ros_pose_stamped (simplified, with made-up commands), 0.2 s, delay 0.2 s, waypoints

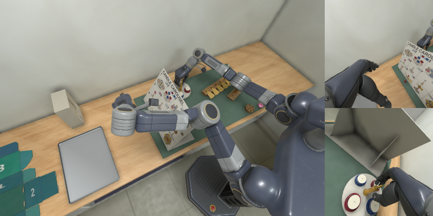R 672 -185 93, 0 0 -100, 32 95 0, 22, tips 15 28 125, 24 65 125, 6 65 125, -10 40 66, -22 39 59. L 601 290 388, 2 -23 -97, -93 35 -10, 96, tips 15 12 123, 21 -106 124, 4 -106 125, -13 -107 122, -28 -104 102. Base. Camera 297 474 981, 32 -40 -86, -74 -67 4
right_pose: {position: {x: 0.6724, y: -0.1849, z: 0.0930}, orientation: {x: 0.163, y: 0.987, z: 0.002, w: 0.001}}
right_gripper: {position: 0.0222}
right_thumb: {thumb_x: 0.0151, thumb_y: 0.0279, thumb_z: 0.1245}
right_index: {index_x: 0.0238, index_y: 0.0652, index_z: 0.1253}
right_middle: {middle_x: 0.0062, middle_y: 0.0650, middle_z: 0.1250}
right_ring: {ring_x: -0.0100, ring_y: 0.0402, ring_z: 0.0660}
right_little: {little_x: -0.0217, little_y: 0.0389, little_z: 0.0594}
left_pose: {position: {x: 0.6011, y: 0.2898, z: 0.3879}, orientation: {x: 0.561, y: -0.820, z: 0.101, w: 0.056}}
left_gripper: {position: 0.0960}
left_thumb: {thumb_x: 0.0151, thumb_y: 0.0120, thumb_z: 0.1231}
left_index: {index_x: 0.0211, index_y: -0.1057, index_z: 0.1242}
left_middle: {middle_x: 0.0040, middle_y: -0.1062, middle_z: 0.1253}
left_ring: {ring_x: -0.0125, ring_y: -0.1069, ring_z: 0.1216}
left_little: {little_x: -0.0281, little_y: -0.1044, little_z: 0.1022}
base: {forward: 0.0000, left: 0.0000, turn_left: 0.000}

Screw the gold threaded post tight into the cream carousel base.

right_pose: {position: {x: 0.6669, y: -0.1877, z: 0.0914}, orientation: {x: 0.194, y: 0.981, z: 0.001, w: 0.000}}
right_gripper: {position: 0.0119}
right_thumb: {thumb_x: 0.0151, thumb_y: 0.0339, thumb_z: 0.1245}
right_index: {index_x: 0.0238, index_y: 0.0602, index_z: 0.1252}
right_middle: {middle_x: 0.0062, middle_y: 0.0610, middle_z: 0.1250}
right_ring: {ring_x: -0.0104, ring_y: 0.0402, ring_z: 0.0657}
right_little: {little_x: -0.0211, little_y: 0.0391, little_z: 0.0591}
left_pose: {position: {x: 0.6017, y: 0.2899, z: 0.3875}, orientation: {x: 0.562, y: -0.819, z: 0.099, w: 0.059}}
base: {forward: -0.0002, left: 0.0004, turn_left: 0.000}
